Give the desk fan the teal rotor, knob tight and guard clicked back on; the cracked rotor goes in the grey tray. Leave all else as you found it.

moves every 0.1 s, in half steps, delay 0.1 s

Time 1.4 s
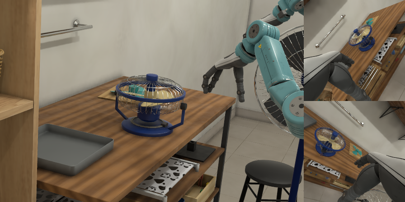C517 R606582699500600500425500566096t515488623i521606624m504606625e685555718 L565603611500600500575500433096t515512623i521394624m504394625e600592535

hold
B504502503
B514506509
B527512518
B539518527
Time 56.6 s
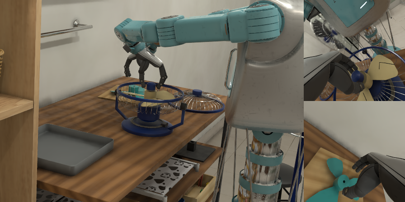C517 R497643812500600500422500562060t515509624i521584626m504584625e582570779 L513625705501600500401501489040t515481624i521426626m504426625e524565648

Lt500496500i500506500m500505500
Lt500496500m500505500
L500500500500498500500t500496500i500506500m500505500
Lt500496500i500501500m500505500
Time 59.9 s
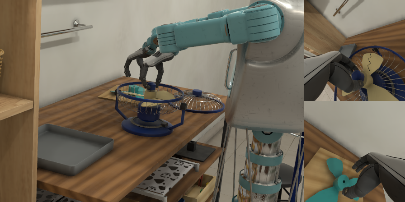C517 R497643812500600500422500562060t515509624i521584626m504584625e582570779 L513625705501600500587500549026t516475624i522433626m504435625e524570646

L498498499500548500500t500501500i500498500m500498500
L498500499502578501500t500501500i500498500m500498500
L501502498501602498500t500501500i500497500m500497500e454492420
L501502498501614498500t499505500i500494500m500493500
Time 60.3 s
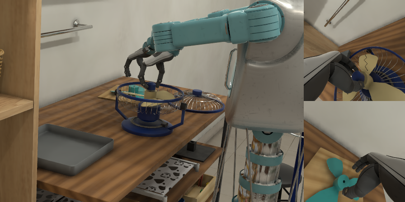C517 R497643812500600500422500562060t515509624i521584626m504584625e582570779 L513625705500600500598500519031t516478625i522431626m504433625e520569640

L501500498500616500500
L501502498500616500500e465470409
L503502499501616498500t499500500
L503502499499610497500
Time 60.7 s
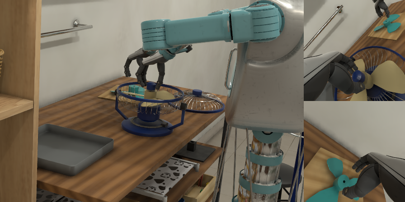C517 R497643812500600500422500562060t515509624i521584626m504584625e582570778 L513625705500600499581500441041t516482625i522426626m503426625e511565622

L503502499501604498500e487462459
L500500500501592498500t500499500
L497498501501580496500
L497500501501572498500m501500500
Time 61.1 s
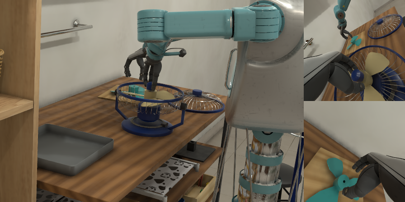C517 R497643812500600500422500562060t515509624i521584626m504584625e582570779 L514625705500600499513499401040t515481625i522425626m504426625e507555612

L497500503503570499500
L499500502500574500500e510554514
L502500501500578500500e516572527
L503502499501584498500
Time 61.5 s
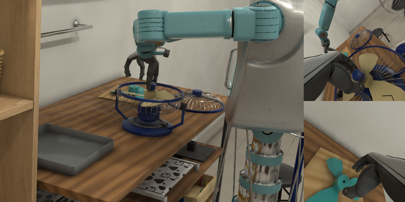C517 R497643812500600500422500562060t515509624i521584626m504584625e582570779 L513625705500600499463499407040t515481625i522425626m504426625e509564616

L502500501501598498500
L501498503502606501500
L502500501500600500500e544486615
L500502500499590502500
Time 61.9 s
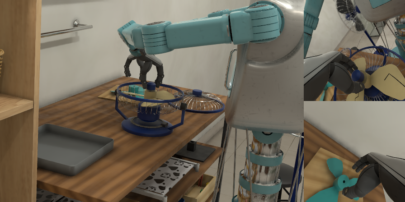C517 R497643812500600500422500562060t515509624i521584626m504584625e582570779 L513625705501600500417501445040t515481625i522425626m504426625e514568629

L498500499499566502500
L500498500499534502500
hold
hold
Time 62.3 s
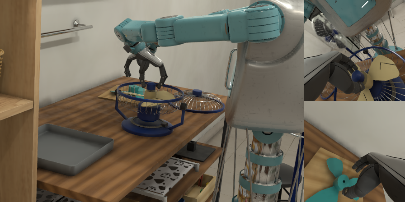C517 R497643812500600500422500562060t515509624i521584626m504584625e582570779 L514625705502600500401502488040t515481625i522425626m504426625e523565647

L498502499
hold
hold
Lt500494500i499506500m500505500
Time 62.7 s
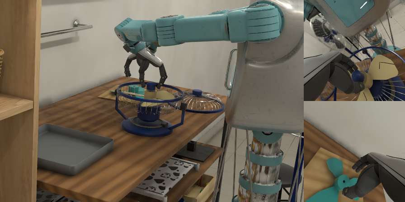C517 R497643812500600500422500562060t515509624i521584626m504584625e582570779 L513625705500600500401500489040t515481625i522425626m504426625e523565648

hold
Lt500494500i500506500m500505500
L500500500500498500500t500495500i500506500m500505500
Lt500500499i500501499m500505500
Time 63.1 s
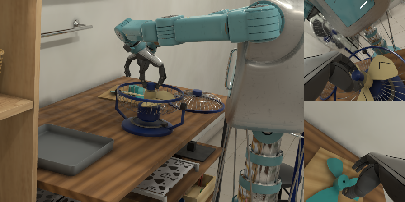C517 R497643812500600500422500562060t515509624i521584626m504584625e582570779 L513625705500600500401500489030t515476625i521431626m505431625e523565647

L500500500500494500500t500498499i500503499m499500500
L498500499500478500500t500491498i500507498m500501499
L498500499500454500500t501484496i499511497m500503498e460506433
L498500499500426500500t502480495i499514497m500506498
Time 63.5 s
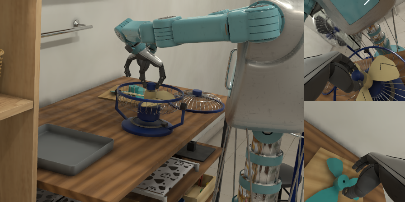C517 R497643812500600500422500562060t515509624i521584626m504584625e582570779 L513625705500600500403500478028t515474624i522432625m504432625e521565644

L498498499500404500500t502482495
L498498499500394500500e459498383
L497498501502394501500i499514496e468474406
L497498501502404501500
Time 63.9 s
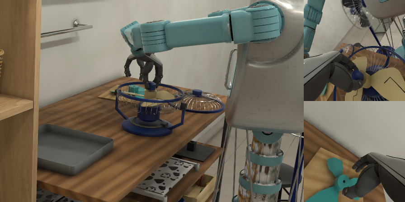C517 R497643812500600500422500562060t515509624i521584626m504584625e582570779 L513625705500600499438499422026t515473624i522432626m504433625e511566623

L498498499502416501500e484450456
L498500499500424500500e490460475
L498500499500426500500e497496480
L500500500500422500500e506544483
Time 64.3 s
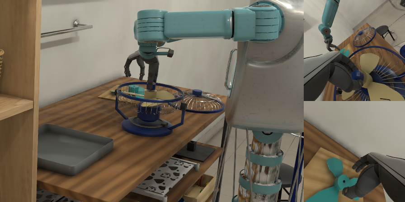C517 R497643812500600500422500562060t515509624i521584626m504584625e582570779 L514625705500600499492499400026t516473624i521432626m504433625e508558613

L500500500502418501500e513572492
L497500501502406501500
L497498501499394502500
L497498501499386502500
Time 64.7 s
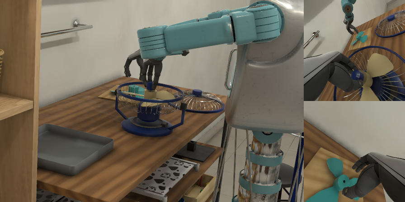C517 R497643812500600500422500562060t515509624i521584626m504584625e582570779 L514625705501600499552499414026t516473624i521432626m504433625e510569612

L498498499501384503500e530530583
L498498499499382502500e535518593
L498496499499382502500e539502599
L498496499499384502500e540486597
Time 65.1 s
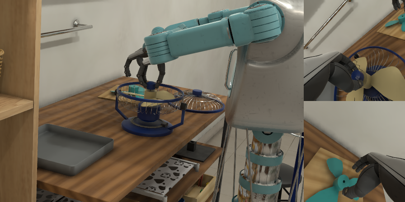C517 R497643812500600500422500562060t515509624i521584626m504584625e582570779 L513624705501600500598499481026t516474624i521433625m504433625e516575627

L498496499497386501500e540464595
L501498498497414501500e530464570
L501498498499456502500
hold
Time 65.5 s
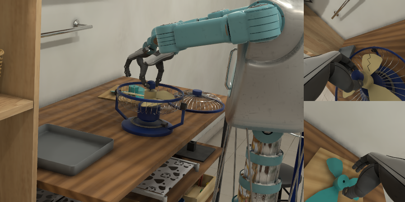C517 R497643812500600500422500562060t515509624i521584626m504584625e582570778 L514624705500600500588500548025t516473624i521433625m504433625e524570645

hold
hold
L498492499t500483495m501505498
L498482499
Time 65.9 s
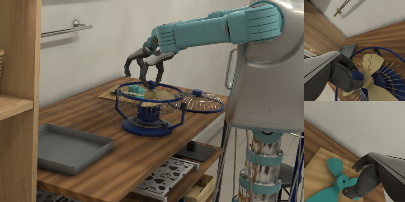C517 R497643812500600500422500562060t515509624i521584626m504584625e582570779 L514624705500600500587500550025t516473624i521433625m504433625e524570646

L500472500e491474501
L500470500e490464503
L499472502e493470502
L500480500500506500500e493482495
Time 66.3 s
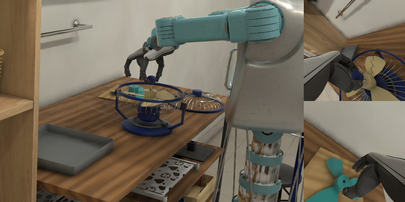C517 R497643812500600500422500562060t515509624i521584626m504584625e582570779 L513618705500600500587500549026t515473624i521433625m504433625e523564647

L500490500500540500500e478484473
L500496500501576498500e463488444
L498500499501596498500
L499500497500594500500
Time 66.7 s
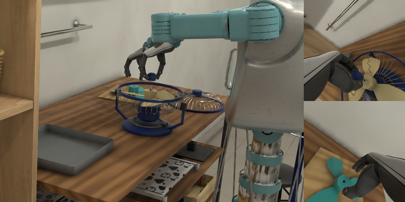C517 R497643812500600500422500562060t515509624i521584626m504584625e582570779 L513616705501600500600499506026t515473624i521433625m504433625e516561637

L499496491500564500500
L497492480500532500500
L491492465500520500500
L486496450500522500500
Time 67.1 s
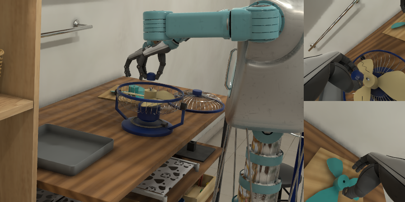C517 R497643812500600500422500562060t515509624i521584626m504584625e582570779 L513615702500600500597500475026t514473624i521433625m504433625e512559629

L484500433501528498500e477486409
L481500421501534498500e480482389
L482500415500538500500e489482377
L480500414500540500500e500484375
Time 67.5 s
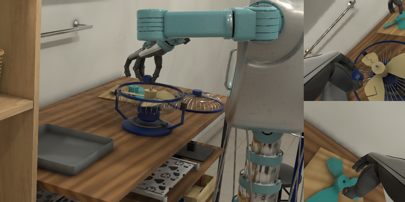C517 R497643812500600500422500562060t515509624i521584626m504584625e582570779 L509615688500600500589500454026t514473624i521433625m504433625e507557611

L480502412498540499500e511484374
L480500414498540499500e521484376
L480502414501540498500t502483496e532484380
L480512414501540498500e540486387
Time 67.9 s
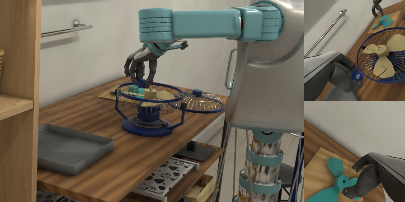C517 R497643812500600500422500562060t515509624i521584626m504584625e582570779 L505615670500600500572500430026t514473624i521433625m504433625e509554585

L481534417500538500500
L483558424500536500500
L487588447498526499500
L493606472498514499500
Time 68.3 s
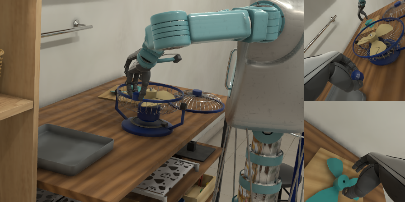C517 R497643812500600500422500562060t515509624i521584626m504584625e582570779 L501624653500600500551500414026t515474624i521433625m504433625e517553564

L498616489
L499614496e499560521
L502606501e500558523
L502592501e505554523
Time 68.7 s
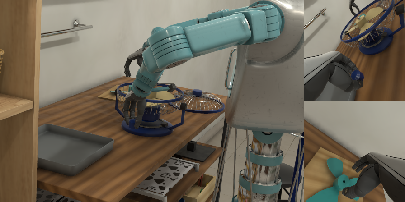C517 R497643812500600500422500562060t515509624i521584626m504584625e582570779 L500648651501600499548499412026t515474624i521433625m504433625e518564565

L500572500e507544517
L500554500e506534513
L500536500e503524510
L500524500e502514505
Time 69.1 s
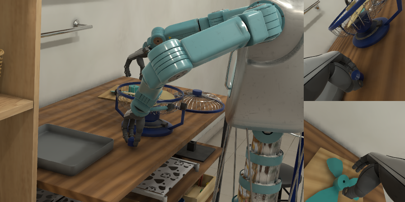C517 R497643812500600500422500562060t515509624i521584626m504584625e582570778 L501662651501600499548499412026t515474624i521433625m504433625e519573569

L500512500t503482495
hold
hold
hold
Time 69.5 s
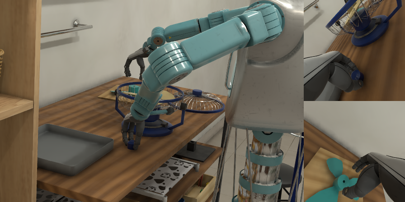C517 R497643812500600500422500562060t515509624i521584626m504584625e582570779 L501664651501600500548499412026t515474624i521433625m504433625e519575570

Lt501491498i499507498m500503499
Lt499500500i500501500m500500501
Lt500501500i500499500m500499500
Lt500501500i500498500m500498500
Lt500501500i500498500m500497500
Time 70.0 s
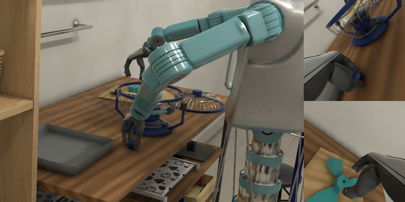C517 R497643812500600500422500562060t515509624i521584626m504584625e582570779 L501664651501600500548499412029t515476625i521431626m504432625e519575570

Lt500502500i500497500m500497500
Lt500508500i500492500m500492500
Lt500513500i500487500m500487500
Lt500513500i500488500m500487500
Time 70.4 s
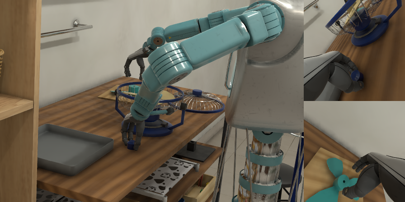C517 R497643812500600500422500562060t515509624i521584626m504584625e582570779 L501664651501600499548499412039t515480625i521426626m504426625e520575570

Lm500492500
hold
Lt500501500
hold
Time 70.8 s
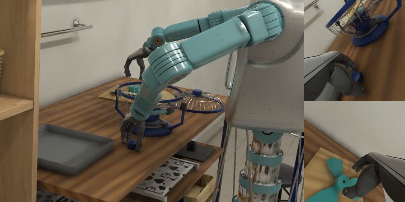C517 R497643812500600500422500562060t515509624i521584626m504584625e582570779 L501664651501600499548499412060t515491625i521416626m504416625e519575570

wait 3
L500492500
L500482500
L500466500
L498450499
L500432500
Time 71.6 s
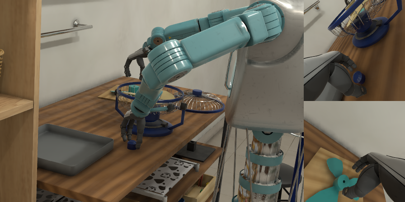C517 R497643812500600500422500562060t515509624i521584626m504584625e582570779 L501660651501600499548499412060t515491625i521416626m504416625e519573569

L500416500
L500402500
L500396500e497434480
L503396510e495438490
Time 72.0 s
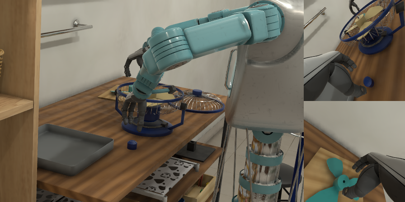C517 R497643812500600500422500562060t515509624i521584626m504584625e582570779 L500643651500600500548499412060t515491625i521416626m504416625e519564565

L504400525500502500500e491444501
L510414548
L516436574500502500500
L520462592500502500500
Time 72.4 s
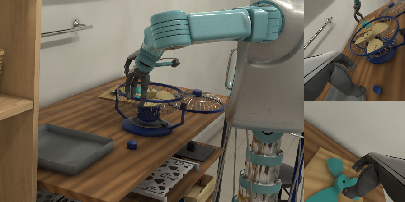C517 R497643812500600500422500562060t515509624i521584626m504584625e582570779 L501623656500600500547500412060t515491625i521416626m504416625e516552565

L521484601500504500500
L524496604e466504602
L524498604e473504605
L523500602502504501500e483506602
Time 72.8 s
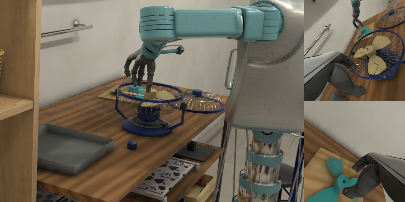C517 R497643812500600500422500562060t515509624i521584626m504584625e582570779 L506618676500600499545499411060t515491625i521416626m504416625e509552584

L523500597e491508597
L520500588
L517500572500502500500
L513500553
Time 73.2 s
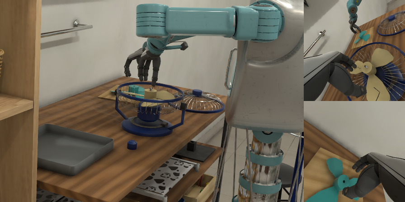C517 R497643812500600500422500562060t515509624i521584626m504584625e582570778 L511618696500600500544500410060t515491625i521416626m504416625e507553604

L508500537
L505500523502502501500
hold
hold
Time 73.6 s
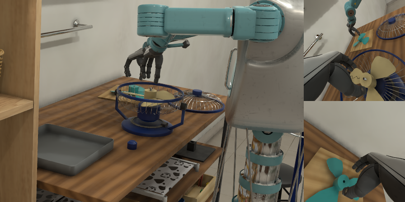C517 R497643812500600500422500562060t515509624i521584626m504584625e582570778 L513618705500600499543499410060t515491625i521416626m504416625e507554613

hold
R499510502 L500510500
R499522502 L500520500
R499536502 L500534500
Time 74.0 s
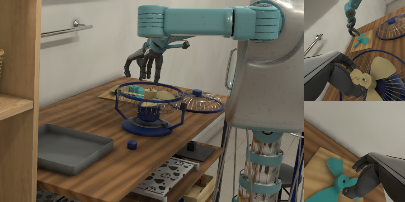C517 R497644812500600500422500562060t515509624i521584626m504584625e581570778 L513619705500600500542500409060t515491625i521416626m504416625e508555613

R501546503 L500544500
R500546500 L500548500e504524506
R500542500 L500542500
R499532502 L500532500
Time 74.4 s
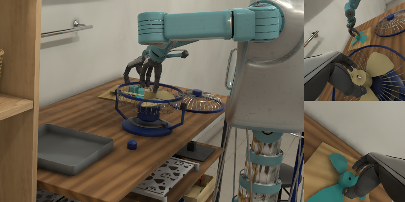C517 R497654812500600500422500562060t515509624i521584626m504584625e577576772 L513629705500600500542500409060t515491625i521416626m504416625e508561614

R502524501 L500522500
R500512500 L500512500
hold
hold
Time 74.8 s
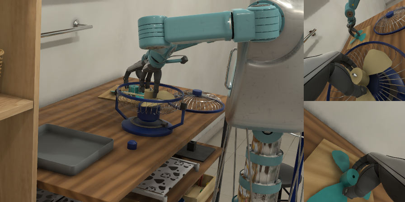C517 R497657813500600500422500562060t515509624i521584626m504584625e575578770 L513632705500600500542500409060t515491625i521416626m504416625e509563614

hold
Rt500506500i500496500m500495500 Lt500496500i500504500m500505500
hold
Ri500496500m500495500 Lt500496500i500505500m500505500
Rt500504500i500495500m500495500 Lt500496500i500505500m500505500
Rt500504500i500495500m500495500 Lt500496500i500505500m500505500
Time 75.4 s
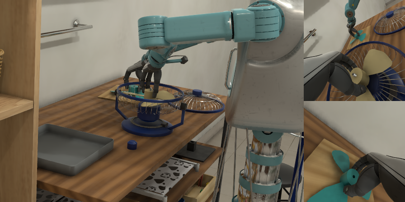C517 R497657813500600500422500562051t515514624i521581626m504579625e575578770 L513632705500600500542500409052t515487625i521420626m504421625e509563614

Ri500495500m500495500 Lt500496500i500505500m500505500
Rt500504500i500494500m500495500 Lt500496500i500506500m500505500
Rt500499500i500494500m500495500 Lt500496500i500506500m500505500
Ri500497500m500495500 Lt500500499i500501500m500505500
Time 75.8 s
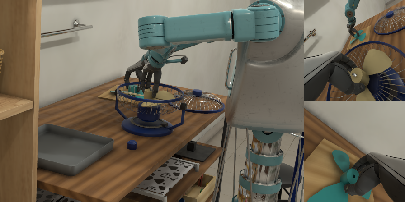C517 R497657813500600500422500562042t515517624i521575626m504574625e575578770 L513632705500600500542500409042t515483625i521426626m504427625e509563614

Rt500504499i500497499m500499499 Lm500505500
Rt501514498i500494498m500499499 Lt500494499i500505499m500501499
Rt502522496i500489497m500497498 Lt501486498i499510498m500502499
Rt502521496i500488497m500495498 Lt501483498i499511498m500503499
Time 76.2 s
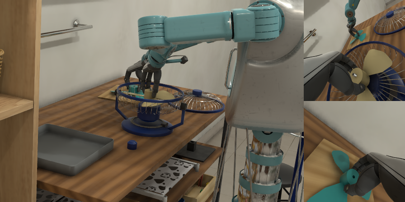C517 R497658813500600500422500562040t515517624i521573625m504572625e575578770 L513632705500600500542500409040t515484624i521427626m504430626e509563614

Ri499486497m500493498 Lm500504499
R498492499 L500492500i500511498
R498480499m500494499 L500480500m500505498
R499462502t501520496 L500466500t501485497i500512497
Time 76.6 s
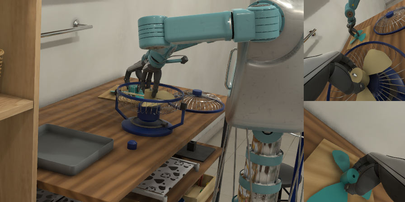C517 R497657812500600500422500562038t515519624i521573625m504571625e575578770 L513632705500600500542500409038t515481624i521427626m504429625e509563614

R499442502 L502454501t501484497
R500422500 L500444500t501483497i499513497
R500404500 L500436500t501480496i499513497m501505499e493456495
R501394496500498500500 L491436490500496500500i499514497e494454487
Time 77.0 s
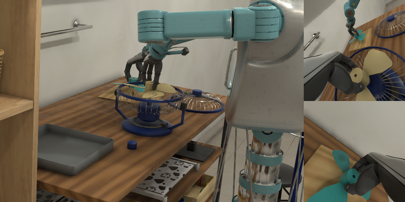C517 R497644813500600500422500562038t515519624i521573625m504571625e582568779 L513621705500600500542500409038t515482624i521428625m504430625e508555613

R501390490 L475438474500490500500e495458473
R504396472500494500500 L455452454500484500500t502480496m500506498e495468454
R508408448499486497500 L439478434500478500500e497484437
R512428424499480497500 L428496423500474500500e500494428
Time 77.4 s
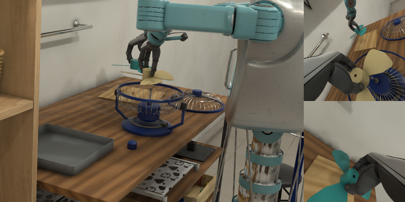C517 R497624810500600500421500561038t515519624i521573625m504571625e587560784 L508610701500600500548500412038t514481624i521428626m504430625e507549608

R515450405500476500500 L424500420500472500500
R517470393500474500500 L424500420498472499500
R518486390498474499500 L424500420498472499500
R518494390498472499500 L423500419500470500500
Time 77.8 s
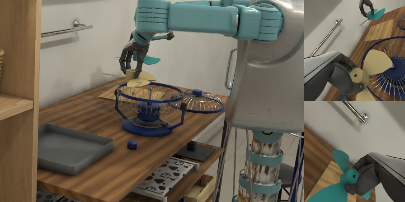C517 R500613792500600501412500547038t515519624i521573625m504571625e594555787 L493610684500600500564500423037t514482624i521428626m504430625e507549593

R519500388498472499500 L423500419500470500500e512496447
R519500388498472499500 L424500420500472500500e512492453
R517502387498472499500 L424498422499472502500
R517502387498472499500 L424500420499472502500
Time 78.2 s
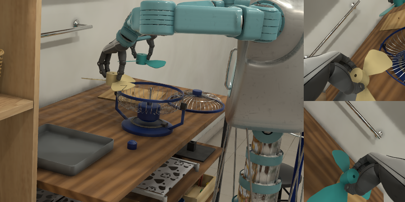C517 R503612768500600500404500529038t515519624i521573625m504571625e595555788 L477610668501600500579500438037t514482624i521428626m504430625e509548582

R519500388498474499500 L424498420500472500500
R519498388498474499500 L426502421500472500500
R518498390501472498500 L424506422499472502500e509500480
R518500390500472500500 L426520423497472501500e507502487
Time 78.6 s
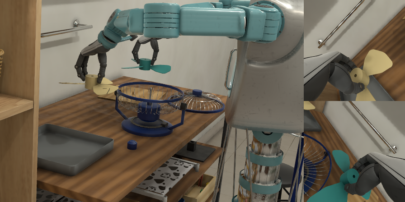C517 R507612745500600500401500510038t515519624i521573625m504571625e591557786 L461610651501600500589500455037t514482624i521428626m504430625e512549574

R518500390500472500500 L429534426498474499500e505512493
R518500390498474499500 L439554434500478500500e499526502
R517498393498474499500 L449572446500480500500e500534506
R516504408500476500500 L462586459499486502500t503480496e497540516
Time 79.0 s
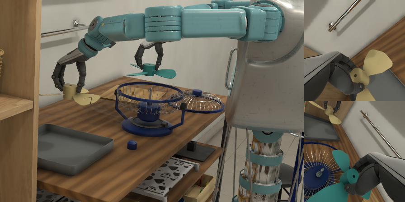C517 R510612722500600500400500490038t515519624i521573625m504571625e581558781 L446617636501600500596499473037t514482624i521428626m504430625e513551573

R512514426500482500500 L475594474499490502500e496544522
R509522450498488499500 L488590487e495544526
R505526474 L495578496
R503520492500498500500 L498558499
